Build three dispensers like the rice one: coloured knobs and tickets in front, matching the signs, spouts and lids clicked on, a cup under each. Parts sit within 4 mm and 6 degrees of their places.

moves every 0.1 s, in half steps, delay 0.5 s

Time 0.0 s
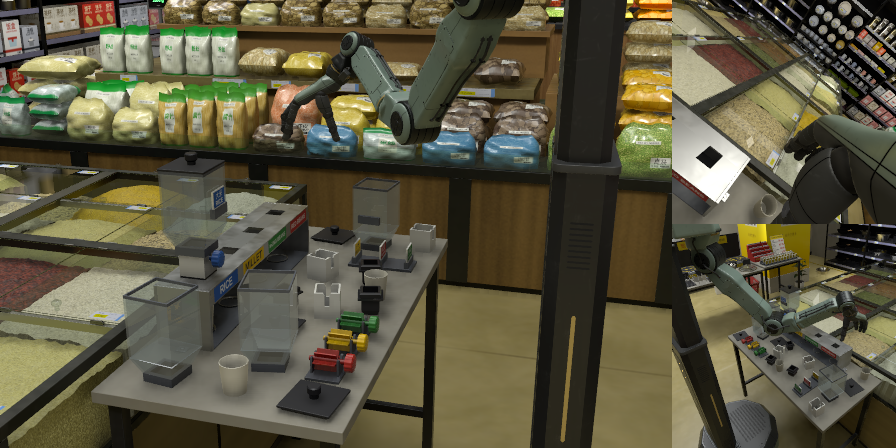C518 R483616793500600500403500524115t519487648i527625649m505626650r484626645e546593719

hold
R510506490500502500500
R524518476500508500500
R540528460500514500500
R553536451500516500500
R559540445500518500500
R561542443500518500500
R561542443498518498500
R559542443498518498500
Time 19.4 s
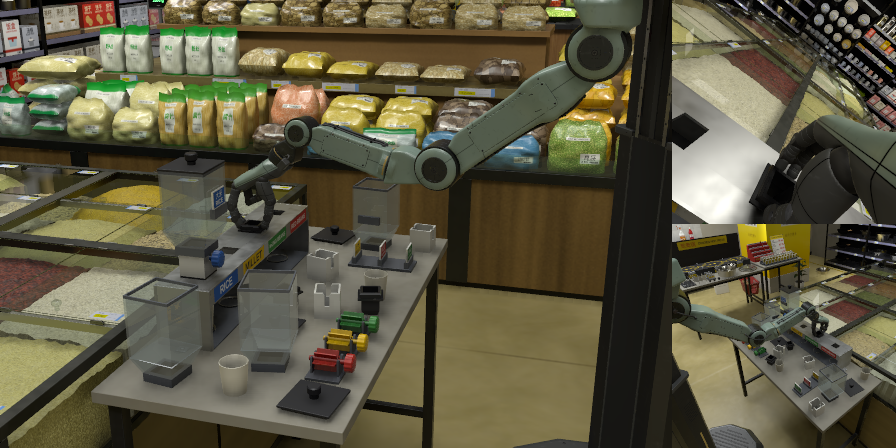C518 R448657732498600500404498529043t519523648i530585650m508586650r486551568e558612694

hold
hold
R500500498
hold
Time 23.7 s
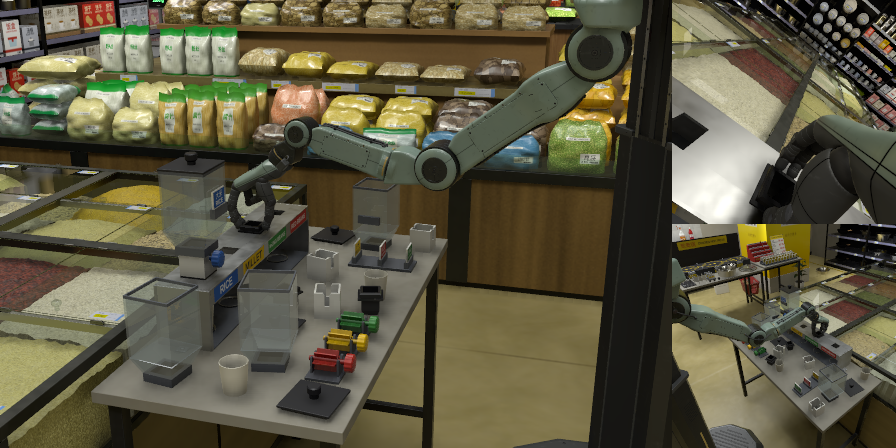C518 R448657732498600500405498530048t518521649i530588650m508588650r486551568e558612694

R502496500
R502472498500498500500t500501500
R508450494
R530452478500496500500
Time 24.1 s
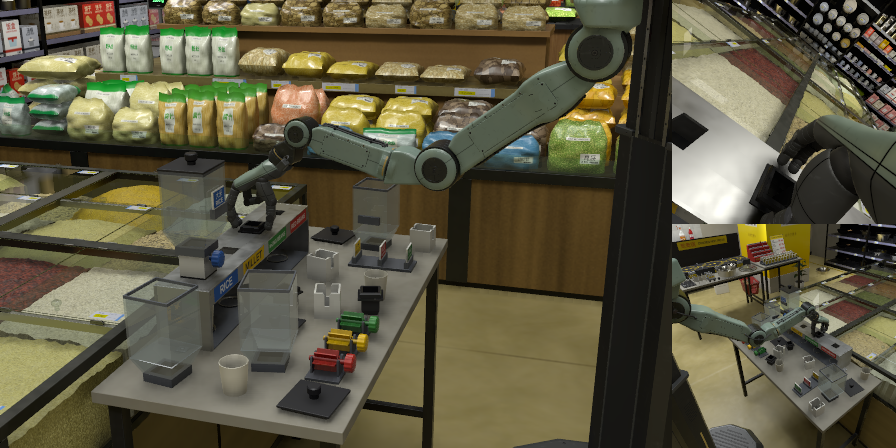C518 R448657732498600500405498530065t519514649i530598650m508597650r486548575e558612694

R554472463500492498500
R571490451500490498500
R581506445500492498500
R587522441500492498500
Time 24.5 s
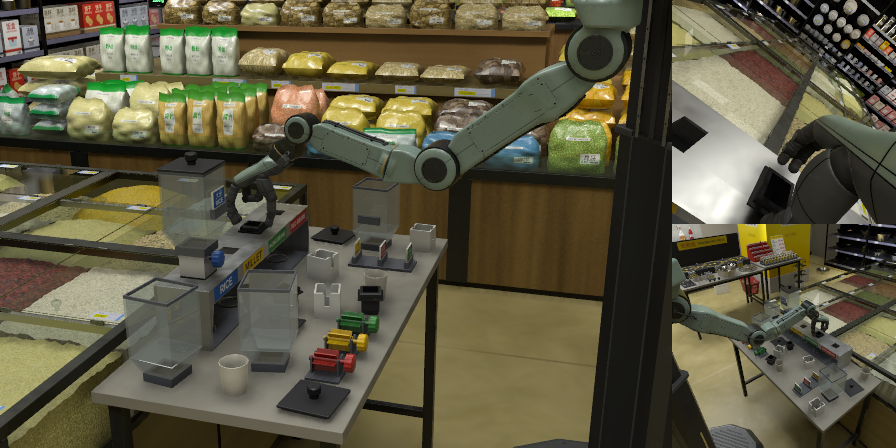C518 R448653732497600500404498529065t519514649i530598650m508598650r486549579e558612694

R587530439498492496500
R585534439498490496500
R585538441498490496500
R585542443498490496500
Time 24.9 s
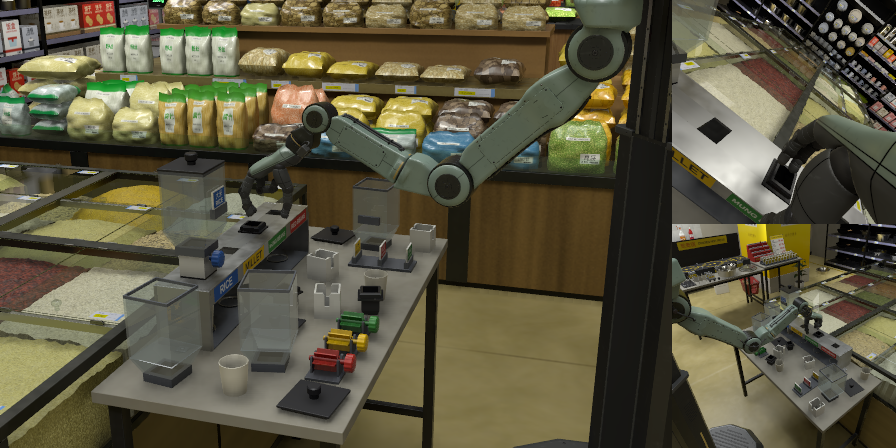C518 R461647723497600500403497524065t519514649i530598650m508598650r486549579e565620691

R583544443500492498500
R583546443500492498500
R583546443498490496500
R581546443498490496500
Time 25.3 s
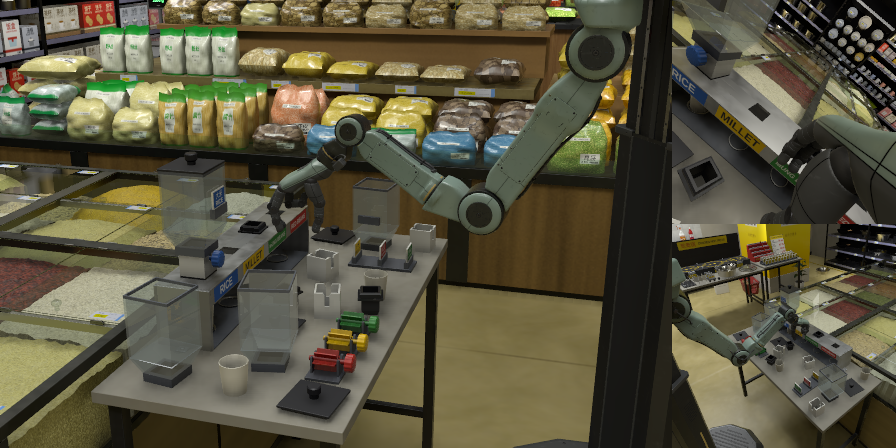C518 R480653710498600500402498518065t519514649i530598650m508598650r486549579e581634683

R581544443500492498500
R577538447500492498500
R565530457498494498500
R542520470498496498500
